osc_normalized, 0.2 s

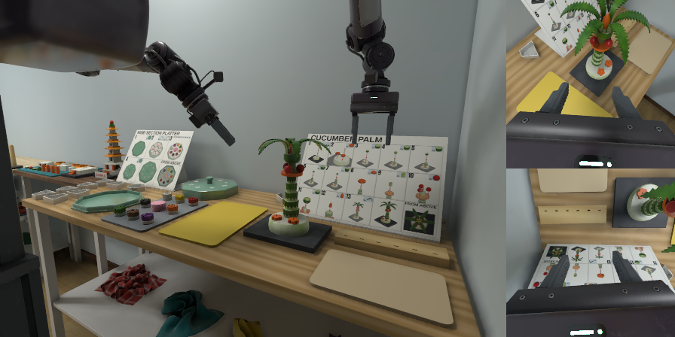R 528 -480 1042, -11 1 -99, 6 100 1, 70. L 405 -127 1043, 30 -57 -76, -89 -45 0, 70. Base. Camera -249 -471 1095, 91 38 -18, 39 -92 0

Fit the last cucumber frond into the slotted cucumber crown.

[0.000, -0.020, -0.011, -0.001, -0.002, 0.014, -0.27, 0.000, 0.000, 0.000, 0.000, 0.000, 0.000, -0.27, 0.000, 0.000, 0.000]
